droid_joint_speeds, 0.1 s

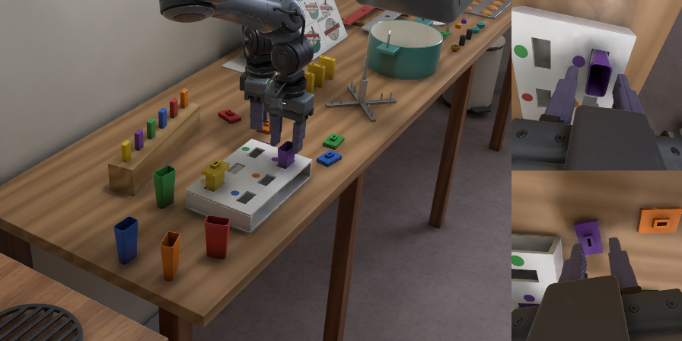R joints 57 27 -99 88 -64 -28 134, 382 -123 68, -1 0 -100, 22 -98 -1, 30. L joints 66 3 -117 99 -65 -27 93, 255 -14 102, -1 0 -100, -100 4 1, 44. Torso joints 744. Base. Camera -379 1350 969, 39 -75 -53, -88 -48 4

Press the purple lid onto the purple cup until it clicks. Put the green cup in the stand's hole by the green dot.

[-0.01, -0.01, 0.01, 0.15, -0.09, -0.08, 0.17, 0.68, 0.37, 0.37, 0.15, 0.49, -0.17, 0.20, 0.08, 0.53, -0.014, 0.000, 0.000, 0.00]
